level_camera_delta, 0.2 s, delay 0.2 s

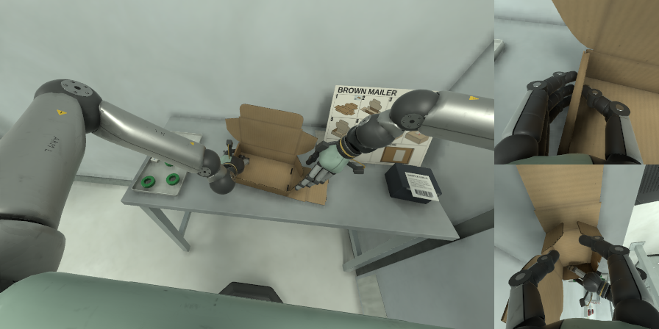R 199 494 370, -38 90 21, -31 9 -95, 67, tips 0 -37 145, 23 12 147, 0 47 147, -23 73 146. L -42 577 501, 13 52 85, 99 -2 -14, 6, tips 0 14 144, 23 -7 146, 0 -9 146, -23 -10 146. Base. Camera 618, 0 78 62, 100 0 0

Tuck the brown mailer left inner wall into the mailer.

R461496509497503483466t500518500i500500500m500482500r500482501 L500500500500500500494t500494497i500501499m500504499r500505498 B500500500
